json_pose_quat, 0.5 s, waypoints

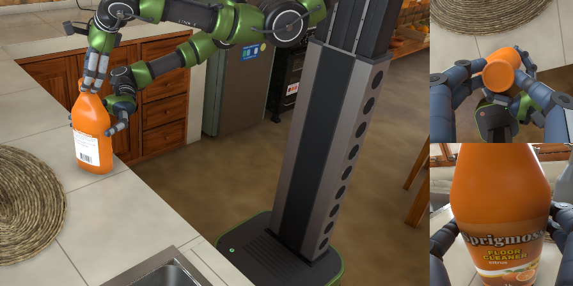R 701 -186 1027, 92 39 -8, 39 -92 0, 91, tips 0 -53 145, 12 54 147, -12 55 146. L 700 -189 1145, 32 -10 -94, -32 -95 0, 30, tips 0 21 145, 12 -25 146, -12 -25 146. Camera 1072 636 1556, -59 -60 -54, -75 66 9
{"right": {"position": [0.701, -0.186, 1.027], "rotation": [0.135, -0.721, -0.147, -0.664], "gripper": 0.091, "thumb": [0.000, -0.053, 0.145], "index": [0.012, 0.054, 0.147], "middle": [-0.012, 0.055, 0.146]}, "left": {"position": [0.700, -0.189, 1.145], "rotation": [0.026, 0.972, -0.160, 0.169], "gripper": 0.030, "thumb": [0.000, 0.021, 0.145], "index": [0.012, -0.025, 0.146], "middle": [-0.012, -0.025, 0.146]}}

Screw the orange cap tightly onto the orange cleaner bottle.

{"right": {"position": [0.695, -0.188, 1.028], "rotation": [0.137, -0.721, -0.149, -0.663], "gripper": 0.104, "thumb": [0.000, -0.063, 0.145], "index": [0.012, 0.063, 0.146], "middle": [-0.012, 0.062, 0.146]}, "left": {"position": [0.700, -0.188, 1.152], "rotation": [0.028, 0.972, -0.163, 0.169], "gripper": 0.043, "thumb": [0.000, 0.031, 0.145], "index": [0.012, -0.033, 0.147], "middle": [-0.012, -0.033, 0.146]}}
